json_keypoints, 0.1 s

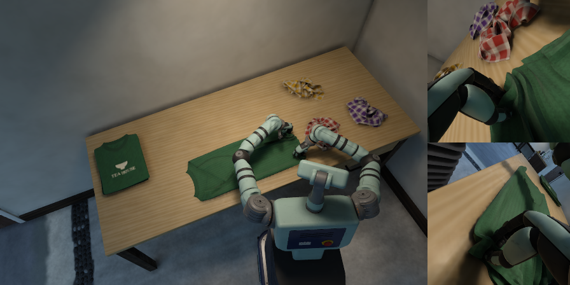R 489 -53 816, 0 0 -100, -27 96 0, 14, tips 12 23 105, 18 50 106, 4 50 105. L 644 -2 816, 0 -1 -100, -43 90 -1, 14, tips 12 -24 104, 17 -53 106, 4 -50 105. Base. Camera -316 315 2394, 51 7 -86, -2 -100 -9
{"right": {"points": [489.1, -52.5, 935.8, 493.9, -69.1, 815.8, 484.8, -36.1, 815.8], "thumb": [12.3, 23.1, 104.5], "index": [17.9, 49.8, 105.5], "middle": [3.7, 50.0, 105.3]}, "left": {"points": [644.2, -1.5, 936.3, 636.9, 13.1, 816.1, 651.7, -17.9, 816.4], "thumb": [12.5, -24.4, 104.4], "index": [17.5, -52.7, 105.8], "middle": [3.8, -49.9, 105.4]}, "base": [0.0, 0.0, 0.000]}

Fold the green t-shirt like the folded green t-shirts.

{"right": {"points": [489.0, -52.0, 933.1, 491.7, -61.7, 813.1, 486.4, -42.5, 813.1], "thumb": [12.6, 27.3, 104.3], "index": [17.9, 44.3, 105.5], "middle": [3.7, 45.1, 105.3]}, "left": {"points": [644.3, 0.2, 933.3, 639.9, 8.7, 813.3, 648.5, -9.3, 813.3], "thumb": [12.4, -28.9, 104.4], "index": [17.5, -46.2, 105.8], "middle": [3.8, -45.0, 105.4]}}
